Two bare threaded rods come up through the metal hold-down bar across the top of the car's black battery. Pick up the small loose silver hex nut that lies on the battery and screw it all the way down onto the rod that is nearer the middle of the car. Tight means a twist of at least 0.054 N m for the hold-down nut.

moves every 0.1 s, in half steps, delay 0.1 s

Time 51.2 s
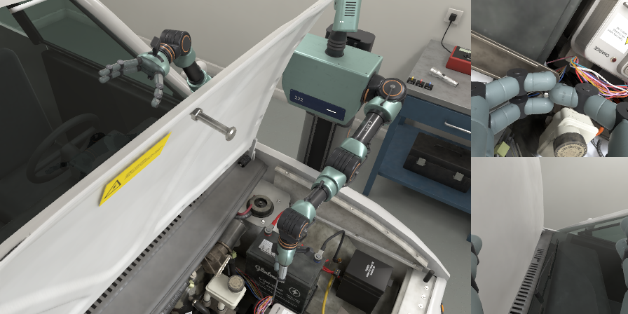C544 R441648462462507408410474535126t500425646i512574647m488574647e492710551 L549790422496600494474493404000t500509629i512497629m488496629e600733489

hold
L503500508500504500500
hold
hold
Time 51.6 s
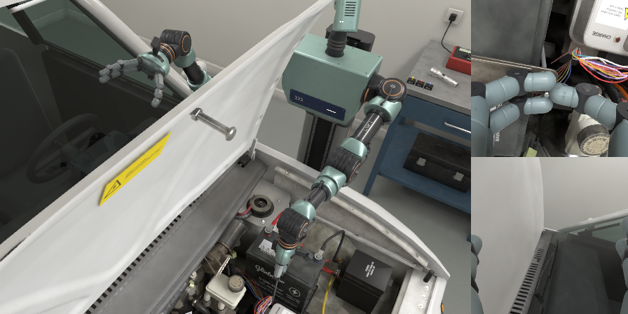C544 R441648462462507408410474535126t500425646i512574647m488574647e492710551 L549790422496600494463493408000t500509629i512497629m488496629e600733489

L503496508i500499500
L503494508502492500500t500500499i500496501m500497501
L503492508504454503500t500505500i500491501m500492501
L505492507503412505500t500508500i500488501m500489501
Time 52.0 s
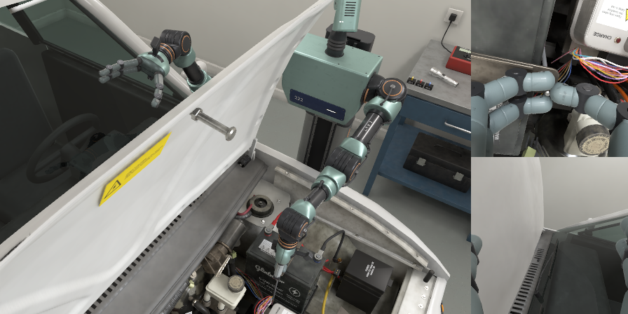C544 R441648462462507408410474535126t500425646i512574647m488574647e492710551 L549790422496600495475494403000t500510630i512494630m488493630e600733489

L505492507503392507500t500508500i500488501m500490501
L507494505503390507500t500505500i500493501
L505498505505386507500
L505498505505388507500
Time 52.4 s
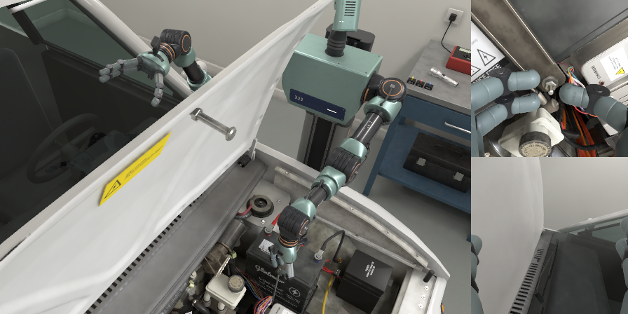C544 R441648462462507408410474535126t500425646i512574647m488574647e492710551 L549789423496600494544496410017t500518629i512484631m488484631e600734490

L503496507505390507500
L503498507505390507500
L501496506505388507500
L501498506505390507500
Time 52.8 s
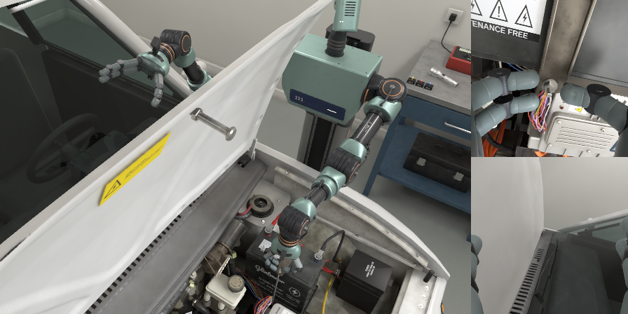C544 R441648462462507408410474535126t500425646i512574647m488574647e492710551 L550789424496600494598503481017t500518629i512483631m488484631e600735491

L499498506505388507500
L499498504505390507500
L500496502505388507500
L498496502503388507500
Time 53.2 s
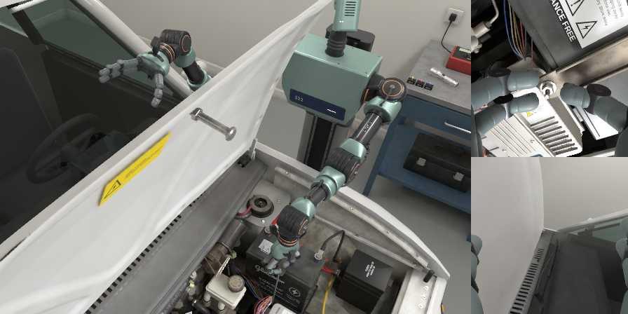C544 R441648462462507408410474535126t500425646i512574647m488574647e492710551 L549789424496600495581507559017t500518629i512483631m488484631e600735491

L498496502503388507500
L500498502505390507500
L500498500505388507500
L502498498505388507500
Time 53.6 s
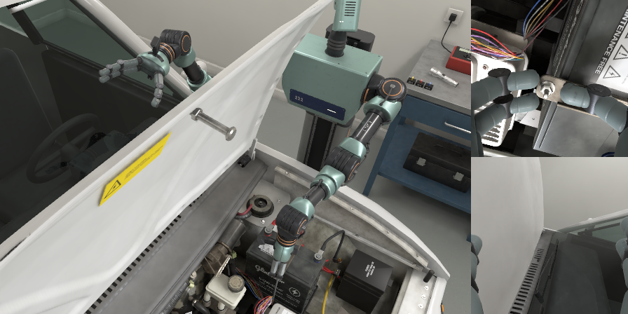C544 R441648462462507408410474535126t500425646i512574647m488574647e492710551 L548789423496600494510506599018t500518629i512483631m488484631e600733490

L502496498505390507500
L505496497505388507500
L507498497503388507500
L506498499503396507500
